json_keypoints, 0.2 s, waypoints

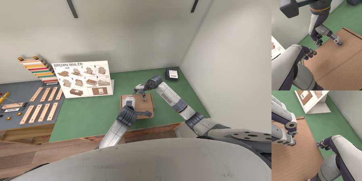R 498 -97 85, -21 5 -98, 79 59 -14, 96, tips 15 -9 123, 21 102 125, 4 106 125, -12 107 121, -28 104 102. L 393 -29 133, 14 -3 -99, -98 15 -14, 96, tips 15 12 123, 21 -106 124, 4 -107 125, -12 -107 122, -28 -104 102. Base. Head -9 54. Camera 122 -11 705, 58 -9 -81, -15 -99 0
{"right": {"points": [523.2, -103.1, 202.5, 452.5, -131.9, 93.3, 544.4, -62.9, 77.2], "thumb": [15.4, -8.9, 122.6], "index": [21.0, 102.0, 125.4], "middle": [4.3, 105.7, 125.3], "ring": [-12.2, 107.1, 121.5], "little": [-27.9, 104.2, 102.3]}, "left": {"points": [375.9, -25.0, 251.9, 335.7, -20.4, 124.9, 449.3, -37.4, 141.3], "thumb": [15.3, 12.4, 122.7], "index": [21.4, -105.9, 124.1], "middle": [4.4, -106.8, 125.1], "ring": [-12.3, -106.7, 121.6], "little": [-28.3, -104.4, 102.2]}, "base": [0.0, 0.0, 0.000], "head": [-0.150, 0.950]}

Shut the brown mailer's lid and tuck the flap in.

{"right": {"points": [520.7, -105.0, 200.7, 450.2, -133.4, 91.3, 542.2, -64.6, 75.5], "thumb": [15.4, -7.9, 123.3], "index": [21.2, 105.1, 124.3], "middle": [4.3, 105.9, 125.3], "ring": [-12.1, 106.8, 121.7], "little": [-28.4, 104.6, 101.7]}, "left": {"points": [378.8, -34.7, 235.5, 341.8, -32.6, 107.5, 455.9, -40.6, 126.9], "thumb": [15.1, 12.5, 122.7], "index": [21.2, -106.2, 124.0], "middle": [4.3, -106.6, 125.1], "ring": [-12.2, -106.5, 121.5], "little": [-28.2, -104.5, 102.6]}, "base": [0.0, 0.1, 0.000], "head": [-0.149, 0.948]}
